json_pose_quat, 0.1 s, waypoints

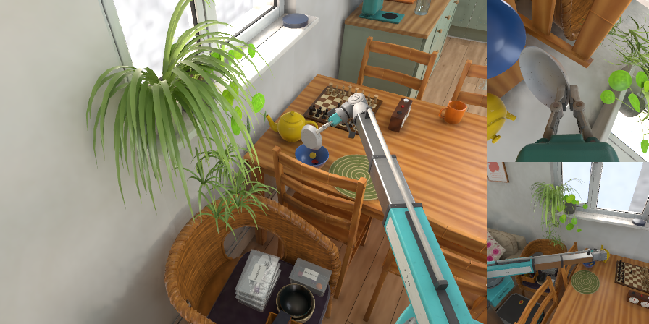R 644 -605 212, 52 75 -41, -28 60 75, 2. Camera 212 504 1194, 43 -57 -70, -84 -54 -7
{"arm": {"position": [0.644, -0.605, 0.212], "rotation": [0.312, -0.002, 0.839, 0.447], "gripper": 0.002}}

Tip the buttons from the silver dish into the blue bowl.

{"arm": {"position": [0.643, -0.606, 0.213], "rotation": [0.314, -0.002, 0.836, 0.449], "gripper": 0.000}}
